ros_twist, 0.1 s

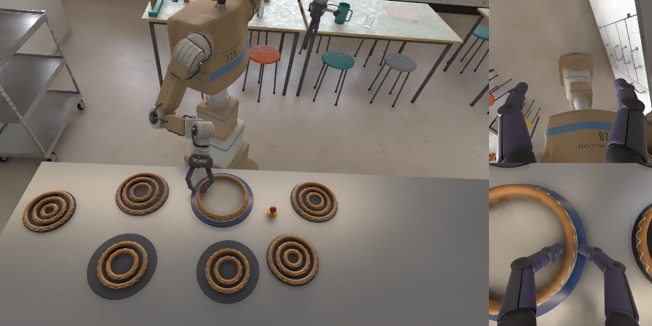R 236 -590 40, 21 -54 -82, -94 -35 -1, 20, tips 0 -19 145, 0 18 146. L 398 71 413, 1 0 -100, 0 -100 0, 126, tips 0 75 146, 0 -74 147. Base. Camera 606 -1122 994, -22 60 -77, 90 43 8

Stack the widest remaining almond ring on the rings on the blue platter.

right_twist: {linear: {x: 0.000, y: 0.000, z: 0.000}, angular: {x: 0.00, y: 0.00, z: 0.00}}
right_gripper: {position: 0.030}
right_thumb: {thumb_x: 0.000, thumb_y: 0.001, thumb_z: 0.010}
right_index: {index_x: 0.000, index_y: -0.007, index_z: 0.009}
left_twist: {linear: {x: 0.000, y: 0.000, z: 0.000}, angular: {x: 0.00, y: 0.00, z: 0.00}}
left_gripper: {position: 0.126}
left_thumb: {thumb_x: 0.000, thumb_y: 0.000, thumb_z: 0.000}
left_index: {index_x: 0.000, index_y: 0.000, index_z: 0.000}
cmd_vel: {linear: {x: 0.000, y: 0.000}, angular: {z: 0.00}}
